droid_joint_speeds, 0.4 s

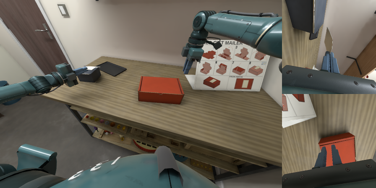R joints 110 11 -109 47 115 -92 -63, 607 -120 158, 2 1 -100, -99 -10 -2, 16. L joints 102 93 -117 101 -143 -14 140, 539 446 137, 94 -33 -9, 10 2 100, 0. Torso joints 266. Base. Head 12 42. Camera 111 17 400, 73 16 -67, 21 -98 0

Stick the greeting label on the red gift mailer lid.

[-0.01, -0.05, 0.03, 0.00, -0.02, 0.03, 0.05, 0.88, 0.17, -0.07, -0.20, 0.36, 1.95, 0.17, -1.97, 0.96, 0.000, 0.000, 0.000, 0.000, 0.00, 0.00]
